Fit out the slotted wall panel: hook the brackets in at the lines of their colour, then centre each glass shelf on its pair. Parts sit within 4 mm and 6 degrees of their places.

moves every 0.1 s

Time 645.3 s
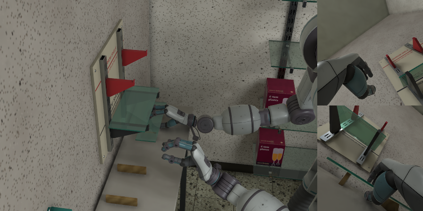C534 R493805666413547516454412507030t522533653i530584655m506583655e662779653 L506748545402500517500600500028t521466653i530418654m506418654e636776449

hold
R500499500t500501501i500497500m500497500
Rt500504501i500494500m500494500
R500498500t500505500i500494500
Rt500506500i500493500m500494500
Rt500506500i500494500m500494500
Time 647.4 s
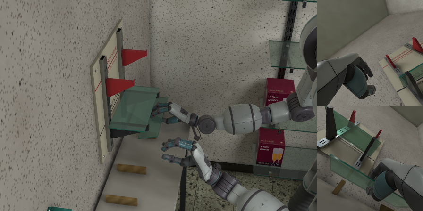C534 R495798665408535516465406506001t522548651i532569654m506570654e664777657 L506748545402500517500600500028t521466653i530418654m506418654e636776449

R518495496502500509500
R522494496502500510500
R525495495502500511500
R525496495502500511500
R516499497501499507500
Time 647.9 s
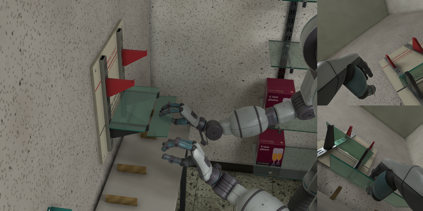C534 R506795663403518518482402502001t522548651i532569654m506570654e670776659 L506748545402500517500600500028t521466653i530418654m506418654e636776448

Rt502520493i498482492m501490495
hold
hold
hold
Re498496508
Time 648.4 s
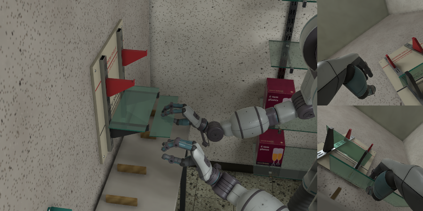C534 R508795663403516517484401502001t523548651i532569654m506570654e670776659 L506748545402500517500600500028t521466653i530418654m506418654e636776449

Re495491518
R500499500e493488524
Re492487525
R501498499e495488521
R508492498e506494510
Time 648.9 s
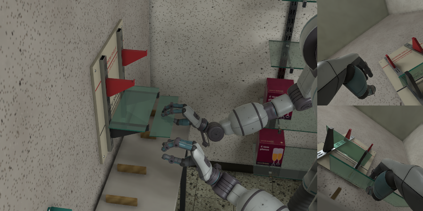C534 R508795663403516517484401502001t523548651i532569654m506570654e668770670 L506748545402500517500600500028t521466653i530418654m506418654e636776449

R515485495e518497502
R523477491e527496502
R525465488e530493504
R524461485e531492503
R521455483500500501500e527493501
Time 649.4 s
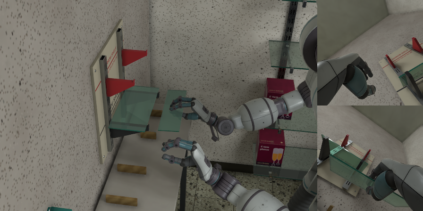C534 R518781658403516517484401502001t523548651i532569654m506570654e681767671 L506748545402500517500600500028t521466653i530418654m506418654e636776448

R517451483e522494499
R514452482501500502500
R510449483501499502500
R508450483
R505448484i497481491m500489494e507505489
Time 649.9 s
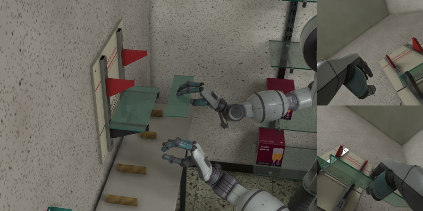C534 R525755648403515516485401501001t523548651i532569654m506570654e691766668 L506748545402500517500600500028t521466653i530418654m506418654e636776448

R504449484e503508485
R501448484500500502500e498512480
R499448483
R497448483
R495450483500499501500e481521468
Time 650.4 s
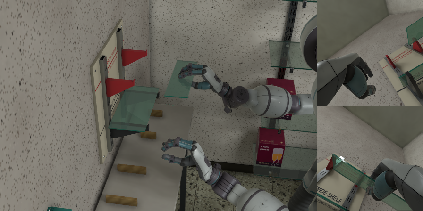C534 R524729640402514516486401501001t522548651i528569654m505569654e689775653 L506748545402500517500600500028t521466653i530418654m506418654e636776449

R493449483e472515483
R491451483e466505507
R491460486500499501500e467497522
R491469487e469493528
R487470485500499501500e462492527
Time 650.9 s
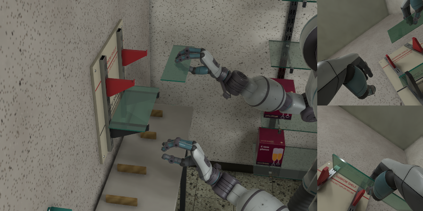C534 R520706631402513515487401501001t522548651i528569654m505569654e673777657 L506749545402500517500600500028t521466653i530418654m506418654e636776449

R482464481
R473465477501499501500
R465471476501499501500t502519493
R458480478e440499491
R454490481500499501500
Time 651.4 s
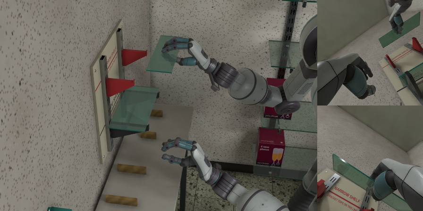C534 R504690620402511514489401500001t522548651i528569654m505569654e643773663 L506748545401500517500600500028t521466653i530418654m506418654e636776449

R452499486
R452504493500499501500e463502478
R457507498500499501500
R463507502500499501500
R471506503
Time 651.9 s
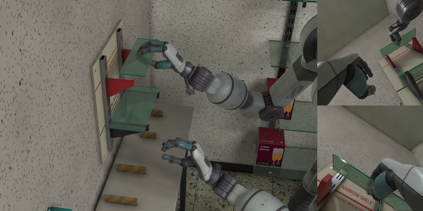C534 R481692617401509513491400500001t522548651i528569654m505569654e625774653 L506749545401500517500600500028t521466653i530418654m506418654e636776449

R479505504
R489503502
R497500501
hold
Rt501518493
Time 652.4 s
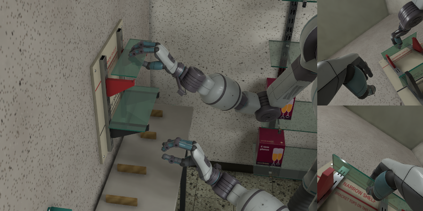C534 R475693618401509513491400500001t522548651i528569654m505569654e621773651 L506748545402500517500600500028t521466653i530418654m506418654e636776449

hold
hold
R497501499501500499500
R492504497
R488505495502501498500e491500495
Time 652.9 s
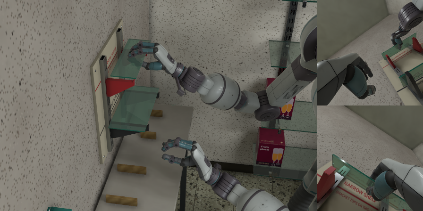C534 R474694617401510513490400499001t521548651i528569654m505569654e620773651 L506748545402500517500600500028t521466653i530418654m506418654e636776449

R487506494502501498500e490499496
R490505496502501498500e493498498
R495506499e499500498
R499507500
R501508500
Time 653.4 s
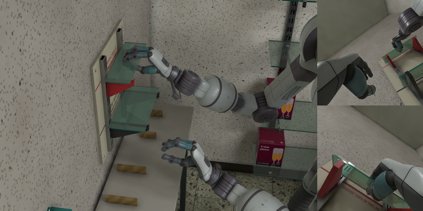C534 R469698616402512514487401497001t521548651i528569654m505569653e618773649 L506749545402500517500600500028t521466653i530418654m506418654e636776449

R501505500
R500505500
R500504500
hold
hold
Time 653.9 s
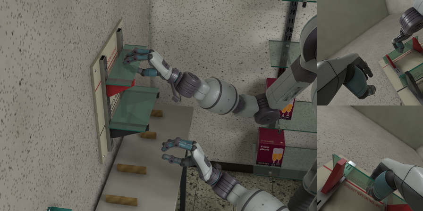C534 R470700616402512514488401497001t522548651i528569654m505569653e619774648 L506748545402500517500600500028t521466653i530418654m506418654e636776449

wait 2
Rt500513496i501486494m501493496
R500499500t500504499i500496499m500498499
Rt500499500i499500500m500501500
Ri499500500
Rt500499500i500500499
Ri500501500m500501500
Rt500497500i500503500m500503500
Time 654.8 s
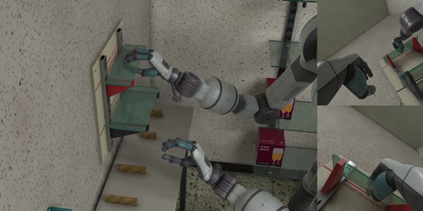C534 R470700616402512514488401497006t521545652i528572654m505571654e619774648 L506748545402500517500600500028t521466653i530418654m506418654e636776449

R502500500t500491500i500508500m500509500
R506500499t500487501i501510500m500510501
R511500498t500491501
R520500497t500496501i501504500m500504500
R528500495
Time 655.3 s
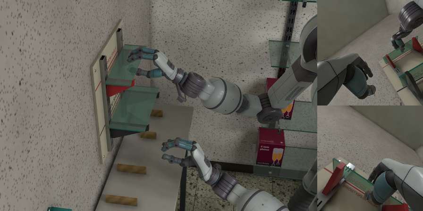C534 R476700615402512514487401497028t521533653i529582654m505582654e623775650 L506749545402500517500600500028t521466653i530418654m506418654e636776449

R535500494e526507503
R539500493
R540500493
R541499493
R541500493e533505502
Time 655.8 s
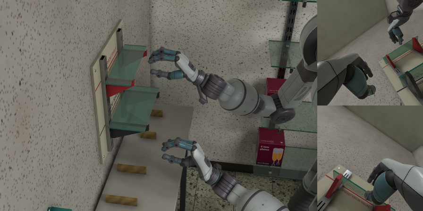C534 R497700611402512514487401497029t521533653i529582654m505582654e638777653 L506748545402500517500600500028t521466653i530418654m506418654e636776448

R538501494
R524500496
hold
hold
hold
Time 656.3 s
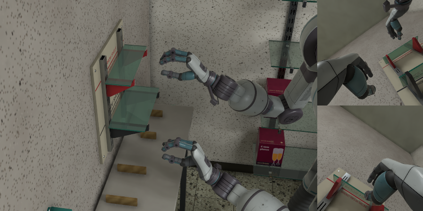C534 R505700609402512514488401497029t521533653i529582654m505582654e647779654 L506748545402500517500600500028t521466653i530418654m506418654e636776449

hold
hold
hold
R501500500
hold
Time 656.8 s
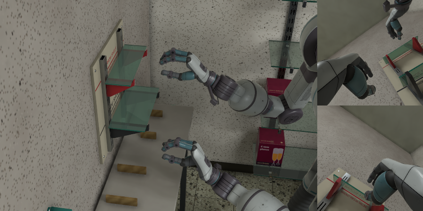C534 R505700609402512514488401497029t521533653i529582654m505582654e647779653 L506748545402500517500600500028t521466653i530418654m506418654e636776449

hold
hold
hold
hold
hold
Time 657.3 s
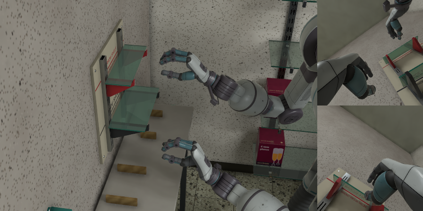C534 R505700609402512514488401497029t521533653i529582654m505582654e647779654 L506748545402500517500600500028t521466653i530418654m506418654e636776449

hold
hold
hold
hold
hold
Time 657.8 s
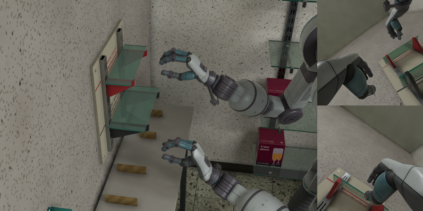C534 R505700609402512514488401497029t521533653i529582654m505582654e647779653 L506748545402500517500600500028t521466653i530418654m506418654e636776449

done
